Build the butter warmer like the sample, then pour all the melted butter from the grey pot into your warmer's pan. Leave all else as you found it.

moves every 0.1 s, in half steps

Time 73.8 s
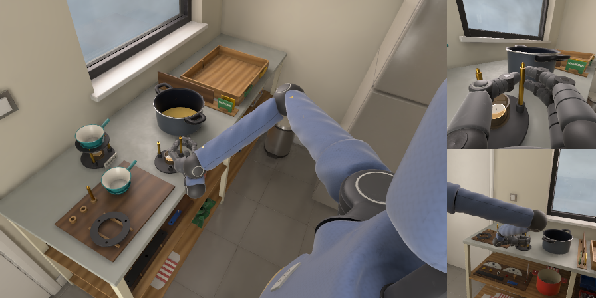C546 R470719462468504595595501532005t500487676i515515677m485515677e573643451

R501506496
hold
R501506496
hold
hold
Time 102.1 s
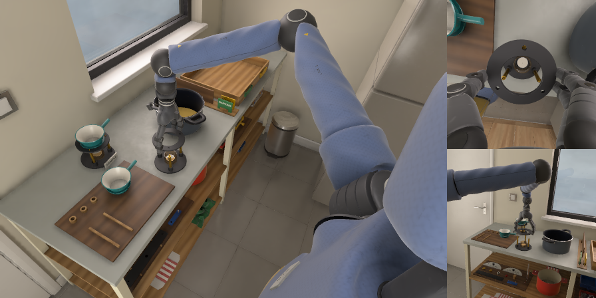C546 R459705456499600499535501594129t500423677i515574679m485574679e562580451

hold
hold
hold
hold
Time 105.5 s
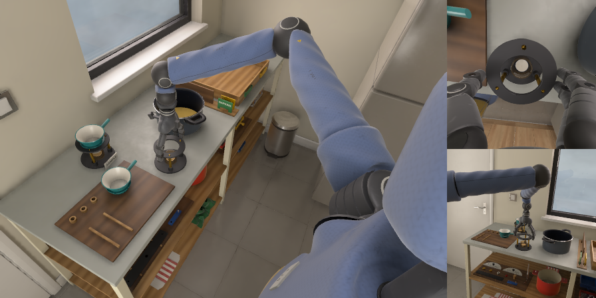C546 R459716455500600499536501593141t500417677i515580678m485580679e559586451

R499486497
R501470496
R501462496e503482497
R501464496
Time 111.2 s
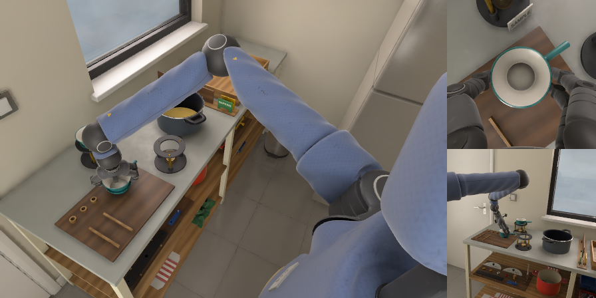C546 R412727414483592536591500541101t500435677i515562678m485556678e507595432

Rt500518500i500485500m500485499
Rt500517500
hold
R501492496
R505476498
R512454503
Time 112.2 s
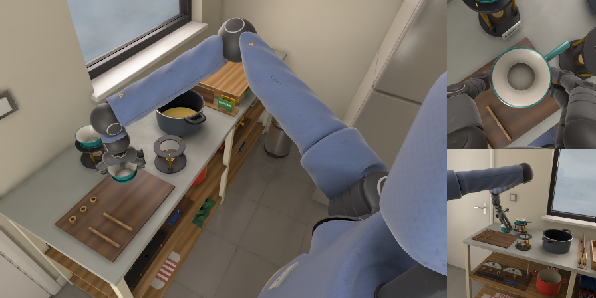C546 R421709417482591536591501542101t500435676i515562678m485556678e520584438

R565426521
R576442526501498498500
R587466530501496498500
R593486532
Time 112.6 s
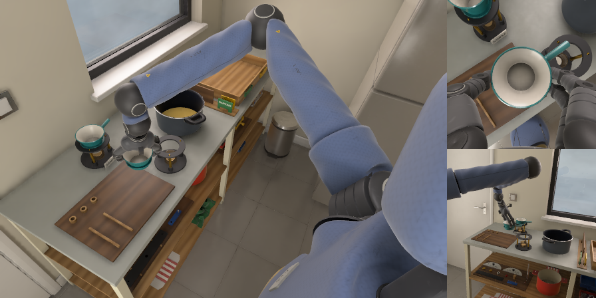C546 R437697424481591536589501545101t500435676i515562678m485556678e539577444

R596496534501498498500e603504528
R592496534501498498500e603506523
R574496525500498500500e588512517
R555498518e567510511
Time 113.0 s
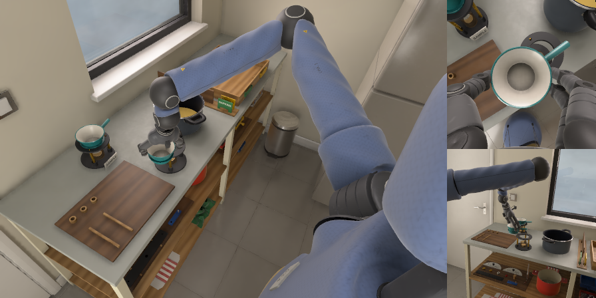C546 R457697432480591536589502546101t500435676i515562678m485556678e561578450

R529496507503498499500e536510508
Re512504503
hold
hold
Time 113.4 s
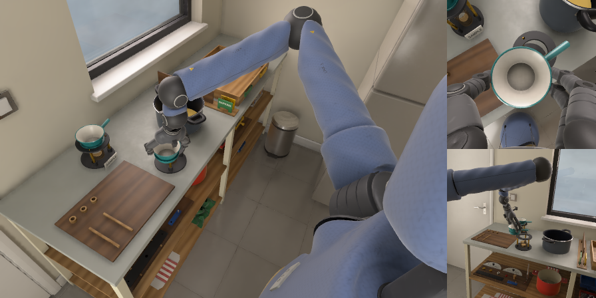C546 R460697434480591536588501547101t500435676i515562678m485556678e565578450

hold
hold
R503496497
hold
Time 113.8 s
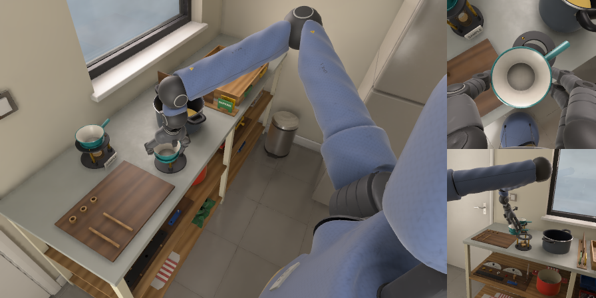C546 R461697434480591536588501547101t500435676i515562678m485556678e565578450

hold
hold
R502496518
R501496541
R501498558
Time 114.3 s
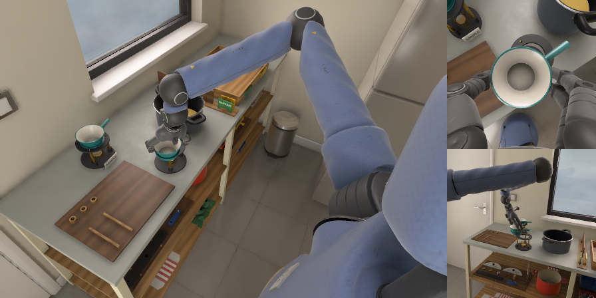C546 R461697438480591536588500547101t500435676i515562678m485556678e568579451

R499500562
R499502562
R500504556
R500516532
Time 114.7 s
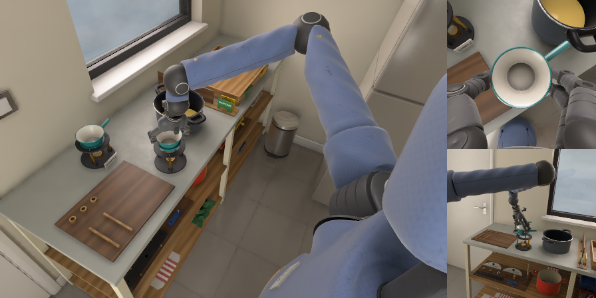C546 R460699453480591536588501547101t500435676i515562678m485556678e573582452

R501526509e497516503
R501528498e497514503
R500520496
R501516496
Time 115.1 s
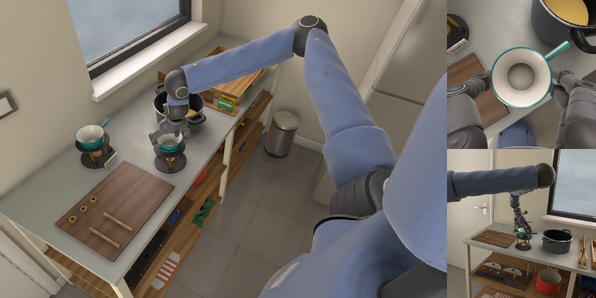C546 R460705454480591536588501547101t500435676i515562678m485556678e573585453

R501510496
R501506496
R501502496
hold
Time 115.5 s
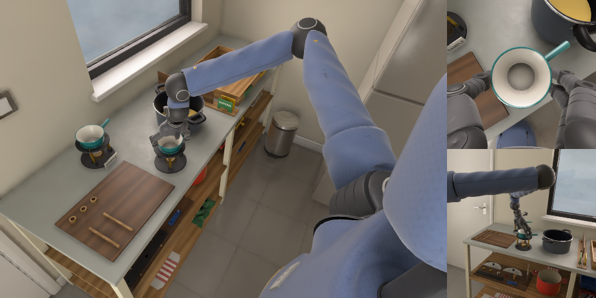C546 R460708454480591536588501547101t500435676i515562678m485556678e572586453

R500496496
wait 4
R501496498t500509501i500493500m500492500
Rt500501500i500500501m500500501
Rt500499500i500501500m500502500
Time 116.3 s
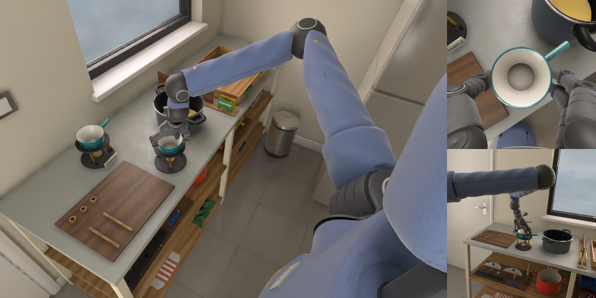C546 R460708454480591536588501547103t500434676i515562678m485556678e572587453

Rt500498500i500502500m500503500
Rt500496500i500503500m500503500
Rt500493500i500508500m500511500
Rt500493500i500508500m500512500
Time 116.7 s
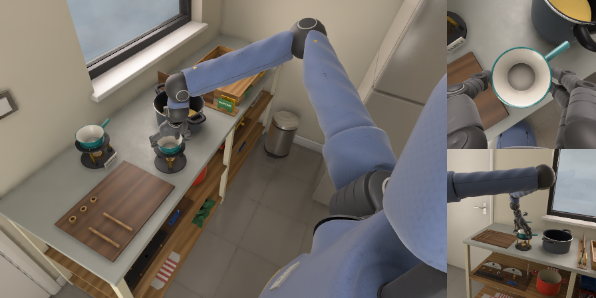C546 R460708454480591536588501547112t500429676i515567678m485562679e572586453

Rt500498500i500504499
Rt500501500
Ri500499500
R500484496t500501500
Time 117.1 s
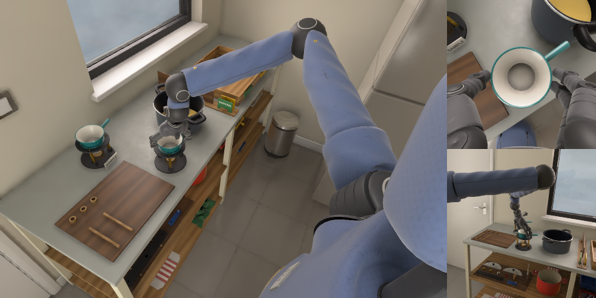C546 R460708454480591536588501547120t500428676i515571678m485570678e572586453

R500462496
R501448496
R501448496
R500460496e503484497
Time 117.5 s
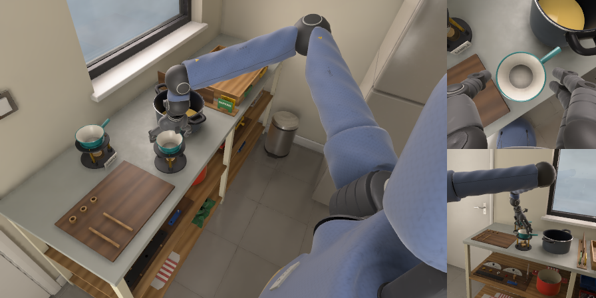C546 R460699454480591536588501547120t500428676i515570678m485570678e575583453

R499480497e501490498
hold
hold
R501496496
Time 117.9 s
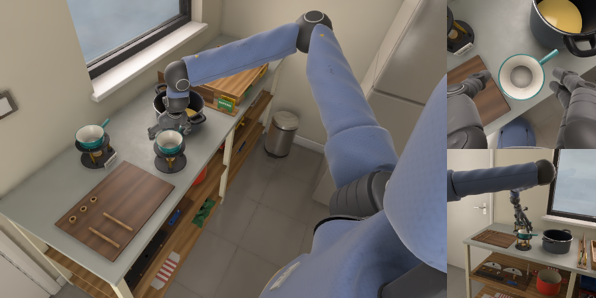C546 R460697454480591536588501547120t500428676i515570678m485570678e574581452

R496492509499498497500t500508500i500492500m500493500
R489488534497492490500t500512500i500488500m500489500
R481484559493486484500i500488500m500489500
R474482576491484479500t500507500i500488500m500489500
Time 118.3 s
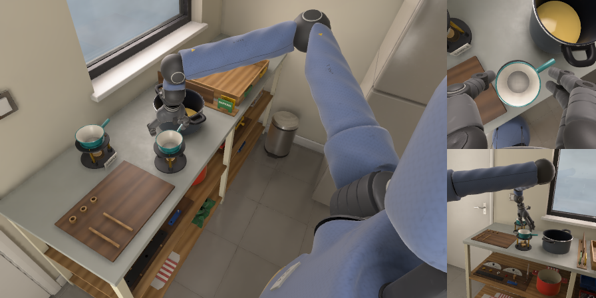C546 R457695462484593533585496552100t500438676i515560678m485561678e572580452

R473482584492482477500t500504500i500488500m500489500
R470484587492480477500t500505500i500488500m500489500e431490490
R472492588494480478500t500507500i500488500m500488500e417492487
R473498586494480478500t500508500i500488500m500488500e403500483
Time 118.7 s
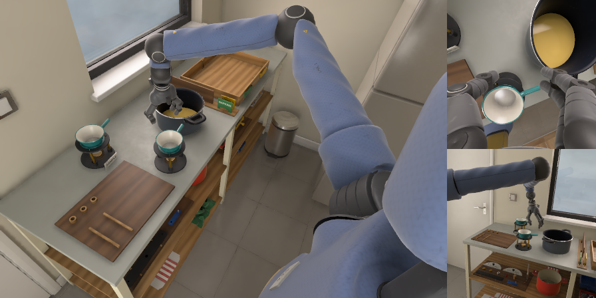C546 R451693481497597524575486565080t500444676i515546678m485548678e557577449

R473508584494480478500t500509500i500488500m500488500e394512480
R473516584494482478500t500512500i500488500m500488500
R477518575495484479500t500512500i500495500m500489500
R482514557498486484500t500512500i500495500m500494500
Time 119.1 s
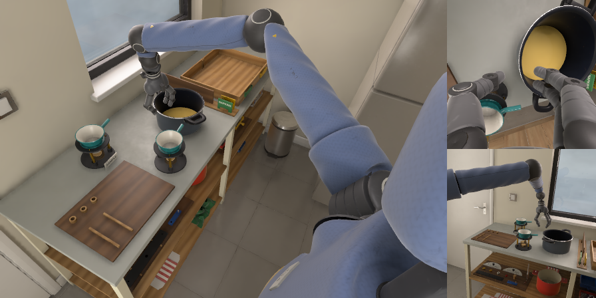C546 R445696500510598518562480576053t500457677i515533678m485534678e534580443

R489506532500492489500t500512500i500497500m500496500
R498500510t500502499i500495499m500496499
Rt500502500i500498500m500499500
R505496498502500501500t500503499i500498499m500497499
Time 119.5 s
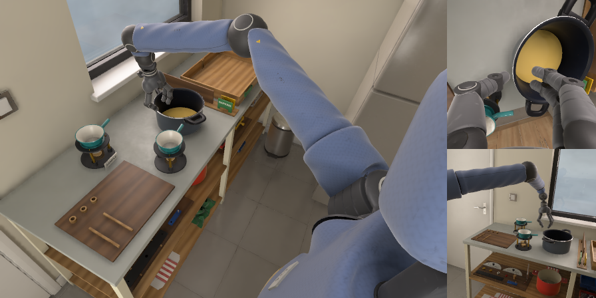C546 R443698504514597518558478578041t500465676i515529678m485529678e526583440

Rt500510499i500495499m500494499
R500512494499500502500t500501500i500499500m500499500
R501538487494500504500t500504499i500496499m500497499
R503562488493500506500t500498501i500503501m500504501
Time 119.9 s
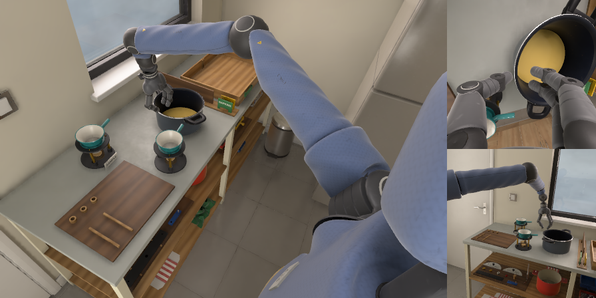C546 R443702503512598516558480579033t500470676i515526677m485526677e527585441

R503578493
R500580494t500498501
R500572496
R500562496503498499500
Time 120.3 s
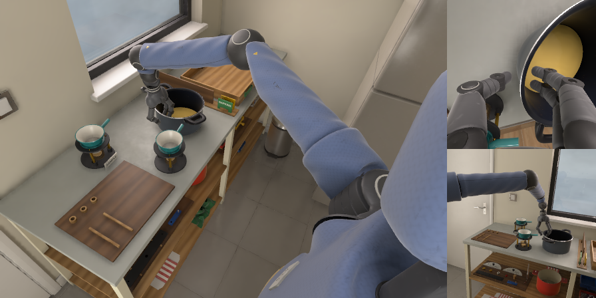C546 R443719503511598514559482579037t500470676i515529678m485529678e526595442

R501552496506500496500
R503544499508500497500
R502538501508500497500
R505530498
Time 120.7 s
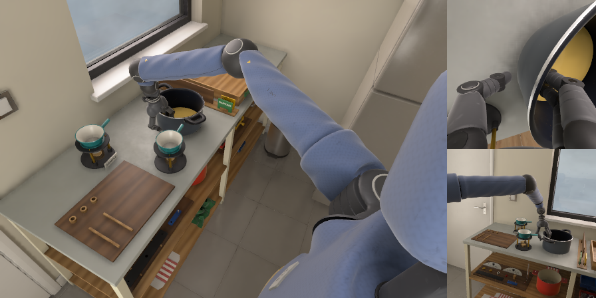C546 R444731503514597519558477578037t500470676i515529678m485529678e522602441

R501510496503500499500
hold
hold
R501496496
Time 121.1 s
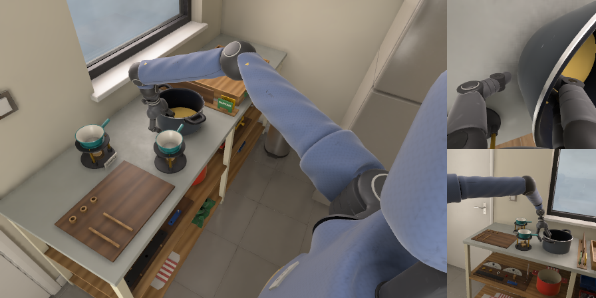C546 R444732503514597520558476578037t500470676i515529678m485529678e521603441

Rt500505500i500495500m500494500
hold
Ri500495500m500494500
Rt500504500i500495500m500494500
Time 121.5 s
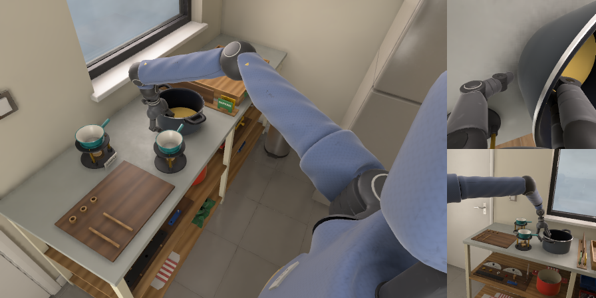C546 R444733503514597519558476578027t500474676i515524678m485523678e521603441

Rt500504500i500495500m500494500
Rt500504500i500495500m500494500
Rt500504500i500495500m500494500
Rt500504500i500495500m500494500
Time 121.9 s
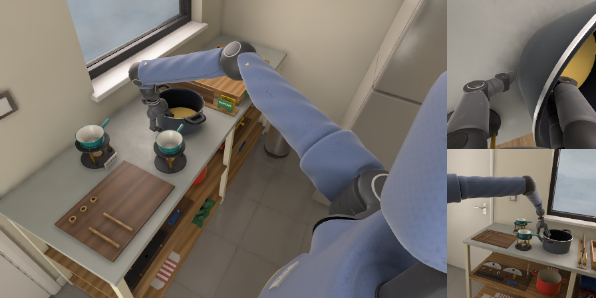C546 R444733503514597520558476578015t500479676i515518678m485516678e521603441

Rt500504500i500495500m500494500
Rt500504500i500495500m500494499
Rt500504500i500495500m500494499
Rt500504500i500495500m500498500
